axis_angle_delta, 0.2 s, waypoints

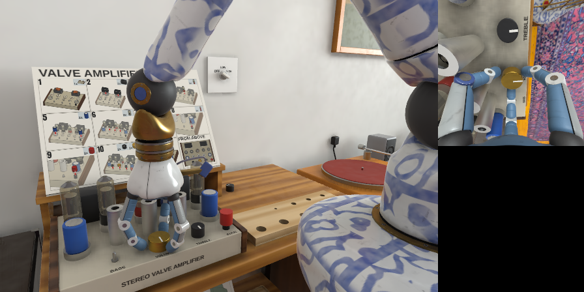R 341 333 873, 1 0 -100, -83 56 0, 41, tips 0 -28 146, 25 15 147, -24 15 146. Base. Camera -84 456 1151, 84 -48 -25, -49 -87 1

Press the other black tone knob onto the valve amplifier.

position: 0.0 -0.1 0.0; rotation: 0.14 0.15 0.98 0.7; gripper: 4.2; thumb: 0.0 -0.1 0.1; index: 0.1 0.0 0.0; middle: -0.1 0.0 0.1
base: 0.0 0.0 0.0
